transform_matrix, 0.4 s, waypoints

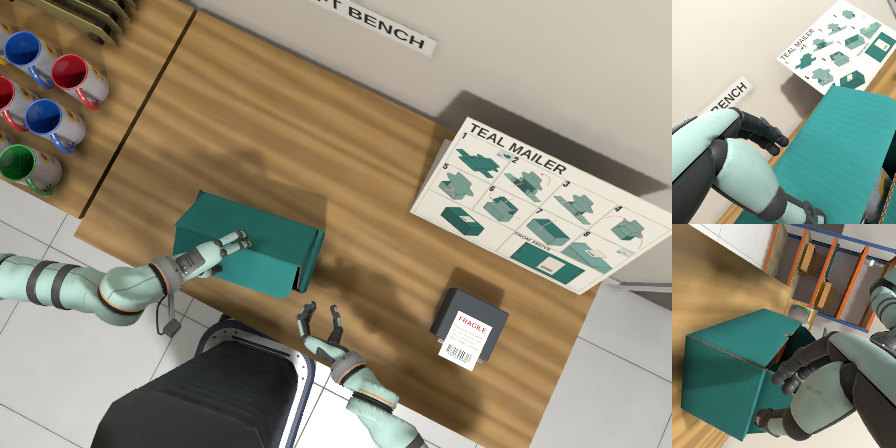R 404 -168 148, 82 22 -53, -25 97 0, 26, tips 13 18 104, 18 57 106, 3 57 105. L 451 19 213, 20 -29 -93, -81 49 -33, 66, tips 12 1 105, 17 -78 106, 3 -78 105. Base. Camera 478 -181 1090, 10 4 -99, 31 -95 -1
right matrix: -0.511 -0.253 0.821 0.404 -0.130 0.967 0.218 -0.168 -0.850 0.005 -0.528 0.148; gripper: 0.026; thumb: 0.013 0.018 0.104; index: 0.018 0.057 0.106; middle: 0.003 0.057 0.105
left matrix: -0.555 -0.807 0.199 0.451 -0.820 0.492 -0.293 0.019 0.139 -0.326 -0.935 0.213; gripper: 0.066; thumb: 0.012 0.001 0.105; index: 0.017 -0.078 0.106; middle: 0.003 -0.078 0.105
base: 0.000 0.000 0.000

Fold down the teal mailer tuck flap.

right matrix: -0.511 -0.254 0.821 0.404 -0.131 0.967 0.217 -0.168 -0.849 0.004 -0.528 0.148; gripper: 0.024; thumb: 0.013 0.021 0.105; middle: 0.003 0.058 0.105
left matrix: -0.561 -0.792 0.242 0.451 -0.820 0.491 -0.296 0.019 0.116 -0.364 -0.924 0.210; gripper: 0.061; thumb: 0.012 -0.002 0.105; index: 0.017 -0.077 0.106; middle: 0.003 -0.077 0.105
